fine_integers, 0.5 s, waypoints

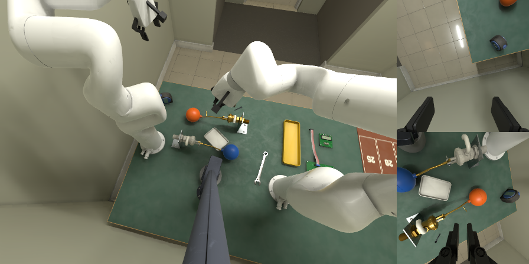R 266 65 217, -4 28 -96, 23 94 27, 14. L 477 463 289, 5 -7 -100, -99 14 -6, 89. Camera -106 20 783, 36 13 -92, 34 -94 0
26642,6543,21667,-3421,-30216,-4302,1371,47732,46250,28892,20505,-23672,1268,8899

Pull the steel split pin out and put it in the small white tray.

16425,9302,10484,1772,-30361,-6519,1370,47733,46249,28900,20508,-23677,1265,8900
